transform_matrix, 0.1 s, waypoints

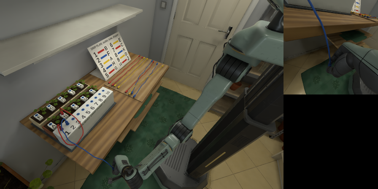R 433 489 663, 29 25 -93, 59 -81 -4, 0, tips 20 43 148, 22 70 150, 8 52 79, -13 49 70. Base. Camera 228 675 1613, 27 -64 -72, -88 -47 9
matrix: 0.756 0.588 0.285 0.433 0.534 -0.808 0.251 0.489 0.378 -0.037 -0.925 0.663; gripper: 0.000; thumb: 0.020 0.043 0.148; index: 0.022 0.070 0.150; middle: 0.008 0.052 0.079; ring: -0.013 0.049 0.070
base: 0.000 0.000 0.000

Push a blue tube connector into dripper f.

matrix: 0.709 0.644 0.287 0.427 0.581 -0.765 0.279 0.488 0.399 -0.031 -0.916 0.732; thumb: 0.021 0.055 0.144; index: 0.023 0.058 0.146; middle: 0.008 0.053 0.076; ring: -0.014 0.050 0.068
base: 0.001 0.000 0.000
